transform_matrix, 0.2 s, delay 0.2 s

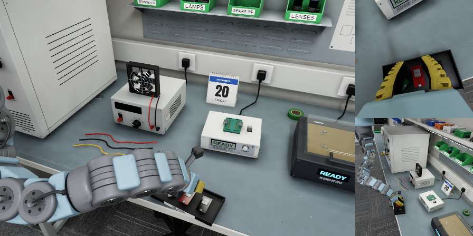R 601 232 39, 9 61 -79, 99 -14 0, 37. Base. Camera 767 -290 672, -31 75 -58, 93 37 0
matrix: 0.113 0.989 0.091 0.601 0.777 -0.145 0.612 0.232 0.619 0.001 -0.786 0.039; gripper: 0.037
base: 0.000 0.000 0.000

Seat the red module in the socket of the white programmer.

matrix: 0.114 0.989 0.091 0.600 0.778 -0.145 0.612 0.233 0.618 0.001 -0.786 0.018; gripper: 0.036
